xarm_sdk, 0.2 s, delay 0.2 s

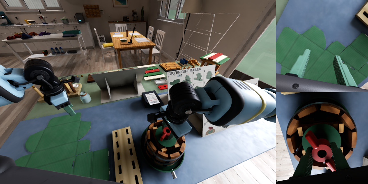R 376 -95 192, 0 0 -100, 87 49 0, 37. L 419 369 220, 1 0 -100, -70 -72 0, 50. Base. Camera 184 10 587, 73 9 -67, 12 -99 0
right.set_servo_cartesian([376.0, -95.4, 192.0, 179.9, 0.4, 119.5])
right.set_gripper_position(285)
left.set_servo_cartesian([418.9, 369.2, 220.3, -179.9, -0.5, -44.1])
left.set_gripper_position(388)
base.move(0.0, 0.0, 0.0)

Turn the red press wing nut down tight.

right.set_servo_cartesian([375.9, -95.5, 192.0, 179.4, 0.4, 109.9])
right.set_gripper_position(184)
left.set_servo_cartesian([418.5, 368.9, 220.5, -179.9, -0.5, -44.1])
base.move(0.1, -0.2, 0.0)
